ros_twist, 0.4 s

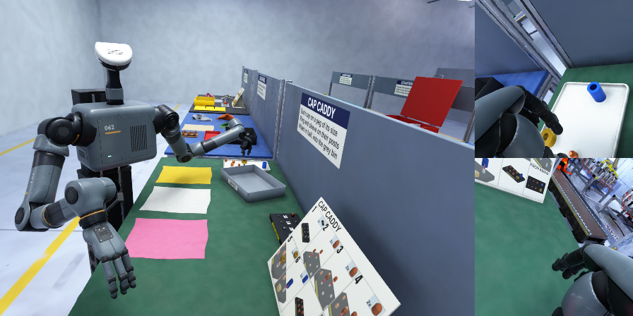R 567 -273 131, 0 0 -100, 100 0 0, 96, tips 17 -13 122, 29 106 123, 6 107 125, -18 107 121. L 83 801 105, 0 0 -100, 13 -99 0, 12, tips 17 -26 123, 25 -67 125, 6 -43 75, -13 -41 66. Base. Camera 1164 -517 665, -62 71 -33, 74 67 6

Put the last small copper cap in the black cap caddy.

right_twist: {linear: {x: 0.000, y: 0.000, z: 0.000}, angular: {x: 0.00, y: 0.00, z: 0.00}}
right_gripper: {position: 0.096}
right_thumb: {thumb_x: 0.000, thumb_y: 0.000, thumb_z: 0.000}
right_index: {index_x: 0.000, index_y: 0.000, index_z: 0.000}
right_middle: {middle_x: 0.000, middle_y: 0.000, middle_z: 0.000}
right_ring: {ring_x: 0.000, ring_y: 0.000, ring_z: 0.000}
left_twist: {linear: {x: -0.011, y: 0.004, z: -0.003}, angular: {x: -0.01, y: -0.01, z: 0.02}}
left_gripper: {position: 0.013}
left_thumb: {thumb_x: 0.000, thumb_y: 0.000, thumb_z: 0.000}
left_index: {index_x: 0.000, index_y: 0.000, index_z: 0.000}
left_middle: {middle_x: 0.000, middle_y: 0.000, middle_z: 0.000}
left_ring: {ring_x: 0.000, ring_y: 0.000, ring_z: 0.000}
cmd_vel: {linear: {x: 0.000, y: 0.000}, angular: {z: 0.000}}
